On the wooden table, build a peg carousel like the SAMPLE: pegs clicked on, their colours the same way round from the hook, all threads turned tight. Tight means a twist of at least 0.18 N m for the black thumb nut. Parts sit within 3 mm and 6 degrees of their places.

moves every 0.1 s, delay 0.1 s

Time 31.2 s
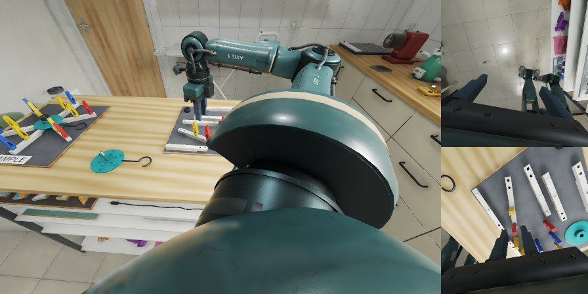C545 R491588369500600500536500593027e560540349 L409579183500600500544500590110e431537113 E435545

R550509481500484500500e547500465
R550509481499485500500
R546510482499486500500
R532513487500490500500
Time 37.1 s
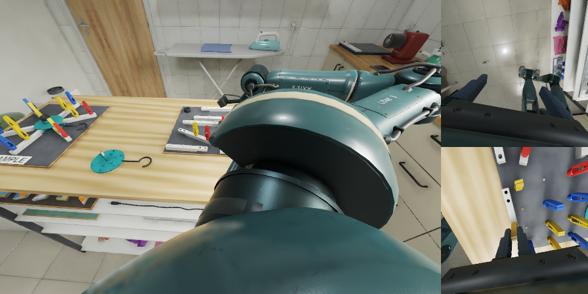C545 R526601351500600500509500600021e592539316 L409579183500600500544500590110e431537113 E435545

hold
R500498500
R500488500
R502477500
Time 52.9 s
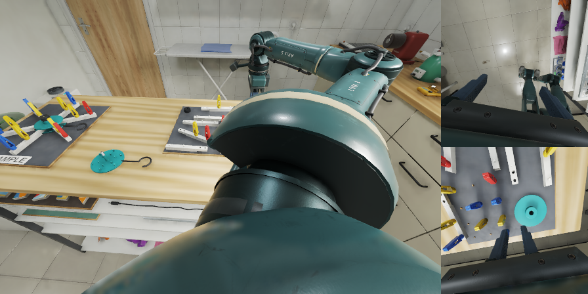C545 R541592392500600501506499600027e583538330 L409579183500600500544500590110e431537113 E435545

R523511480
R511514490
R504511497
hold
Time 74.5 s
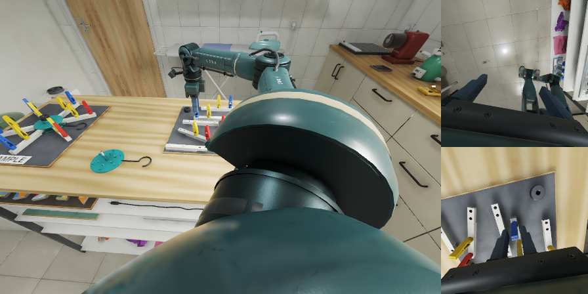C545 R479602405500600500506500600024e537545357 L409579183500600500544500590110e431537113 E435545

R501478500
R506468496
R514465491500500500503
R528478483
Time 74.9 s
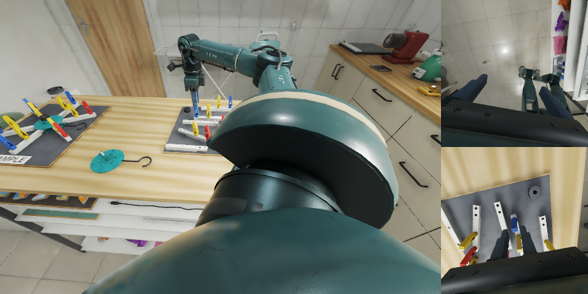C545 R480593404500600500506500600024e538543357 L409579183500600500544500590110e431537113 E435545

R541496477
R547505473
R548506472
R547507471499500500500
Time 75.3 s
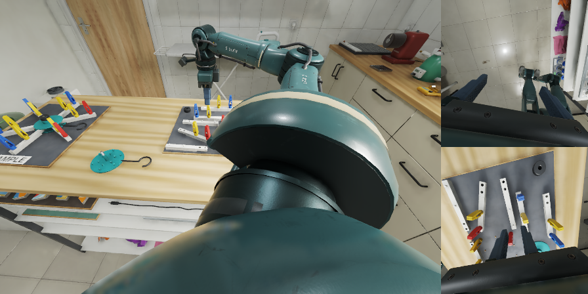C545 R495588395500600501506499600027e556541351 L409579183500600500544500590110e431537112 E435545

R547507472e546496470
R547507472
R547506472
R545506473
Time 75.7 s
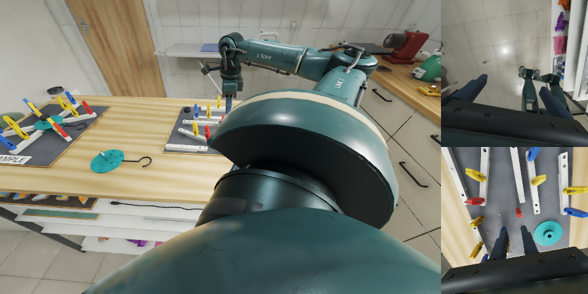C545 R515591383500600501507499600027e576538338 L409579183500600500544500590110e431537113 E435545

R542506476e530496463
R529511483e520499473
R515514491e510501486
R505510497e504501495
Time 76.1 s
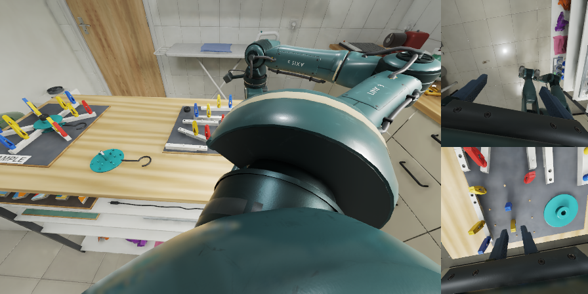C545 R532593373500600501507499600027e588536323 L409578183500600500544500590110e431536113 E435545

R502504499
hold
R500500500
hold
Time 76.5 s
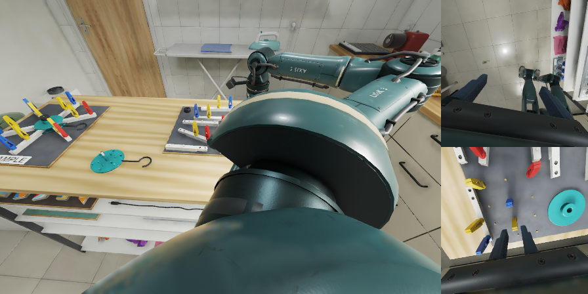C545 R534597372500600500506500600027e589537322 L409579183500600500544500590110e431537113 E435545

hold
R499508500500501500500
R499517500
R500520501
R500517501
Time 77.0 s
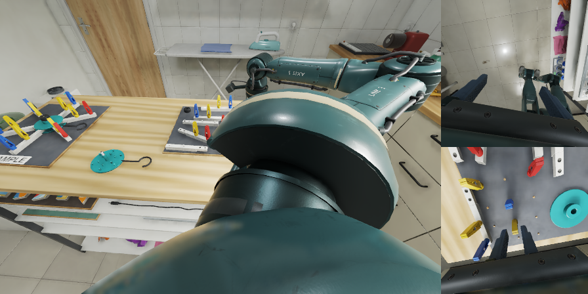C545 R533602372500600500507500600027e589537323 L409579183500600500544500590110e431537113 E435545

R500510500
hold
hold
R500500500500500500473
hold
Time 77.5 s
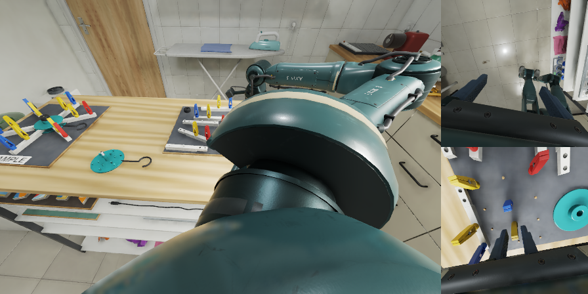C545 R533605372500600500507500600027e588537323 L409579183500600500544500590110e431537113 E435545

hold
hold
hold
hold
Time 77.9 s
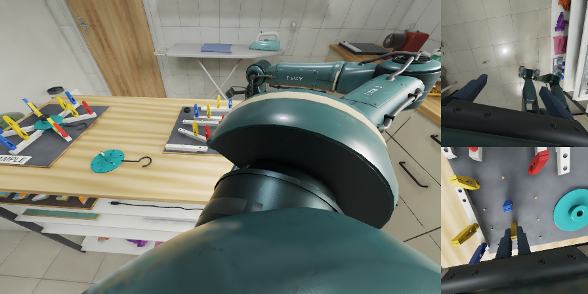C545 R533605372500600500507500600011e588537323 L409579183500600500544500590110e431537113 E435545

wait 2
R500490500
R500478500e502500497
R499466500e501500498
R495460503500501500500e498500503
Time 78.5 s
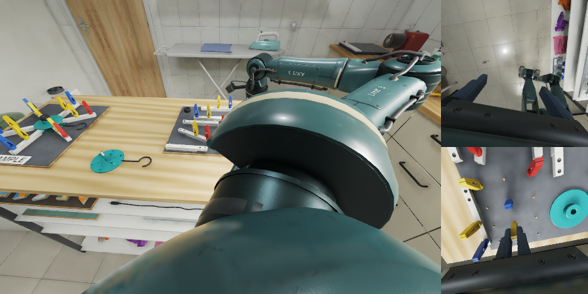C545 R533599372500600500507500600011e589536322 L410579183500600500544500590110e431536113 E435545

R481466510e487499518
R466477517e476502532
R456489522
R454495524500501500500
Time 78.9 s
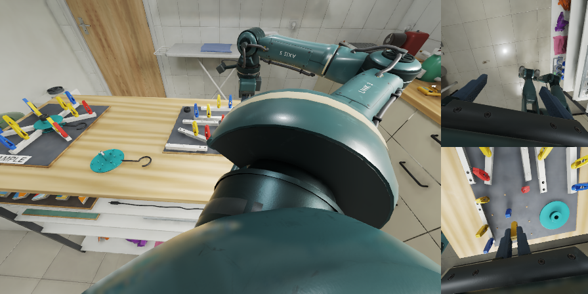C545 R523586377500600500508500600011e584537329 L409579183500600500544500590110e431537113 E435545

R454498524500502500500
R453498523
R452499523501501500500
R454501523
